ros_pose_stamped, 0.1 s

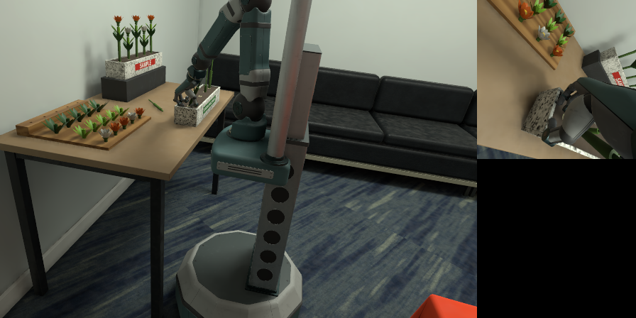R 356 -240 842, -22 -21 -95, 96 -24 -17, 20, tips 17 21 106, 17 69 106, 7 44 74. Base. Camera -68 1117 1281, 11 -90 -43, -98 -18 11
pose: {position: {x: 0.3562, y: -0.2395, z: 0.8418}, orientation: {x: 0.773, y: 0.615, z: -0.154, w: 0.014}}
gripper: {position: 0.0203}
thumb: {thumb_x: 0.0169, thumb_y: 0.0212, thumb_z: 0.1064}
index: {index_x: 0.0172, index_y: 0.0690, index_z: 0.1062}
middle: {middle_x: 0.0066, middle_y: 0.0440, middle_z: 0.0738}
base: {forward: 0.0000, left: 0.0000, turn_left: 0.000}

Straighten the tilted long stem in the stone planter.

pose: {position: {x: 0.3555, y: -0.2382, z: 0.8402}, orientation: {x: 0.771, y: 0.617, z: -0.156, w: 0.012}}
gripper: {position: 0.0213}
thumb: {thumb_x: 0.0172, thumb_y: 0.0207, thumb_z: 0.1064}
index: {index_x: 0.0172, index_y: 0.0710, index_z: 0.1073}
middle: {middle_x: 0.0066, middle_y: 0.0440, middle_z: 0.0739}
